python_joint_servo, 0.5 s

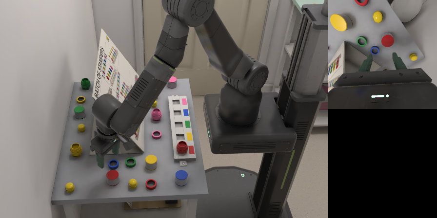R joints -35 45 91 -12 42 82, 523 209 78, 10 -9 -99, 63 78 -1, 58. Torso joints 469. Base. Camera 385 1047 1013, -4 -75 -66, -100 5 0
arm.servo_j([-0.609, 0.791, 1.592, -0.201, 0.737, 1.435])
arm.gripper.move(0.058)
torso.move(0.469)
base.move(0.000, 0.000, 0.000)

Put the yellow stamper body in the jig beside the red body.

arm.servo_j([-0.427, 0.905, 1.342, -0.209, 0.834, 1.278])
